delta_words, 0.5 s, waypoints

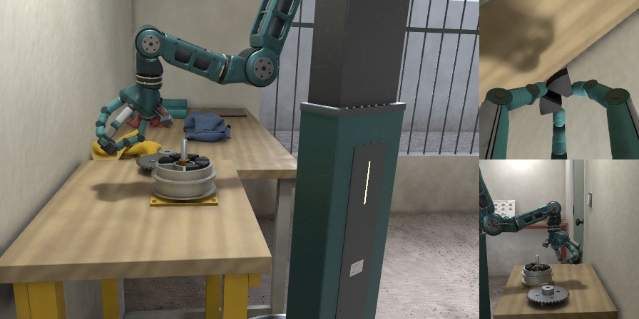R -295 216 925, -61 77 -19, -63 -62 -46, 39, tips 0 -27 152, 24 14 152, -24 14 152. Base. Camera 346, 1 27 96, 100 -3 0

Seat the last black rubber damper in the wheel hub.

R right 31 up 20 near 29 tipnear 29 cw 33 tipright 11 close 15t500506498i492496497m508496497 B499500500
